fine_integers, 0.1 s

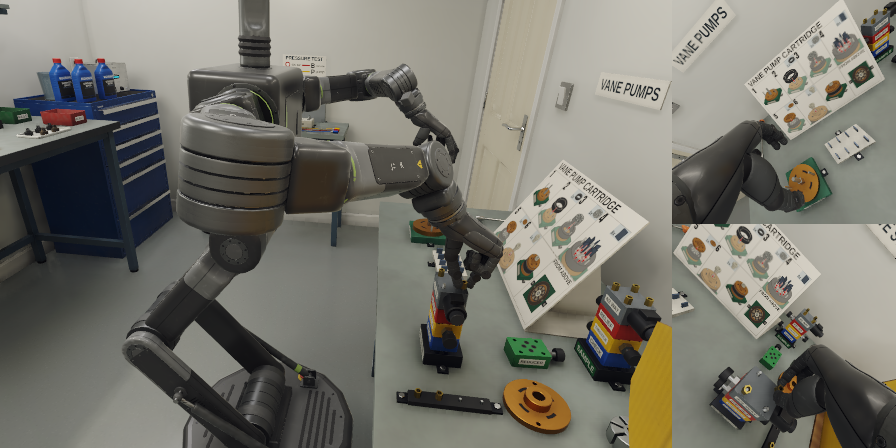R 422 -273 172, 0 0 -100, 99 16 0, 0, tips 15 38 124, 16 58 126, 6 45 62, -11 42 56, -22 42 51. L 413 189 247, 0 0 -100, -100 2 0, 72, tips 15 -3 125, 23 -90 126, 6 -91 126, -10 -40 66, -22 -39 59. Base. Camera 245 -865 530, -7 91 -41, 99 9 4
42153,-27301,17179,-20397,-23875,78,0,1523,3753,12414,1629,5751,12561,646,4536,6250,-1052,4250,5594,-2197,4156,5098,41312,18929,24711,-22011,22380,-51,7248,1479,-294,12461,2334,-9032,12564,593,-9053,12565,-995,-4012,6593,-2152,-3933,5906,0,0,0

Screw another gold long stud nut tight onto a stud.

42121,-27279,17198,-25463,-18474,143,37,1678,4805,12062,1812,4594,12136,644,4534,6235,-1021,4237,5596,-2156,4156,5107,41312,18938,24719,-22010,22382,-55,7260,1494,-228,12455,2329,-9060,12559,589,-9071,12566,-1006,-4004,6569,-2104,-3938,5894,-17,5,0
